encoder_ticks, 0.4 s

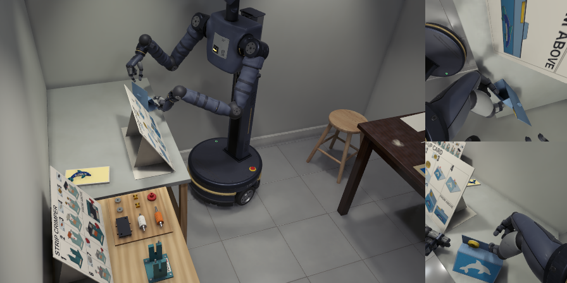R joints 23 22 0 119 36 -94 25, 535 -217 177, 7 34 -94, 100 0 7, 9, tips 15 30 124, 15 64 125, 7 43 72, -10 41 64, -22 38 59. L joints 28 11 -37 97 56 -77 143, 505 -84 88, 15 -98 -14, 5 -13 99, 10, tips 15 -29 124, 15 -65 125, 7 -43 74, -10 -41 65, -21 -39 59. Torso joints 699. Base. Camera 1489 1488 1257, -53 -58 -62, -76 64 5
2307,2298,2046,3404,2460,979,2328,9,15,30,124,15,64,125,7,43,72,-10,41,64,-22,38,59,2367,2172,1632,3148,2684,1170,3672,10,15,-29,124,15,-65,125,7,-43,74,-10,-41,65,-21,-39,59,699,0,0,2048

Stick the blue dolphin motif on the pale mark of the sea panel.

2315,2303,2049,3410,2447,969,2343,9,15,30,124,15,64,125,7,44,74,-10,41,65,-21,39,59,2378,2180,1626,3162,2670,1159,3672,10,15,-29,124,16,-65,125,6,-43,74,-10,-40,66,-21,-39,60,699,0,0,2048
